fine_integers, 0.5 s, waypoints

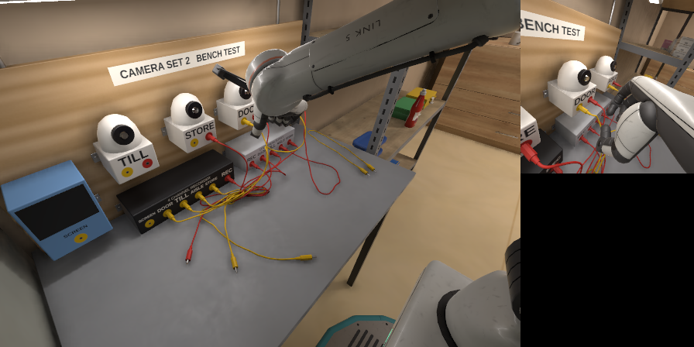R 676 -47 1014, 44 -9 -90, 27 -94 22, 10, tips 24 44 155, 25 90 157, 9 61 101, -14 58 88, -31 56 79. Base. Camera 240 401 1344, 55 -55 -63, -71 -71 0
67630,-4733,101355,28713,4665,6380,1035,2369,4375,15465,2460,9012,15659,929,6068,10126,-1424,5808,8813,-3096,5627,7940,0,0,0

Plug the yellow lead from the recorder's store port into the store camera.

58626,-793,101059,26408,13183,7089,1103,2382,4347,15470,2459,8966,15656,831,6139,10519,-1419,5728,9306,-2975,5516,8468,-7,-2,0
